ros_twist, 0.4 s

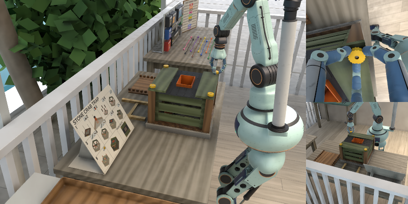R 230 -313 275, 0 0 -100, -74 67 1, 26, tips 0 -21 146, 18 10 146, -20 10 146. Base. Camera 164 1430 951, 23 -85 -47, -96 -27 3

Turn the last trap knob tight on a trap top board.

twist: {linear: {x: -0.001, y: -0.001, z: 0.000}, angular: {x: 0.00, y: -0.01, z: 1.35}}
gripper: {position: 0.039}
thumb: {thumb_x: 0.000, thumb_y: -0.036, thumb_z: 0.008}
index: {index_x: 0.037, index_y: 0.017, index_z: 0.010}
middle: {middle_x: -0.036, middle_y: 0.024, middle_z: 0.011}
cmd_vel: {linear: {x: 0.000, y: 0.000}, angular: {z: 0.000}}
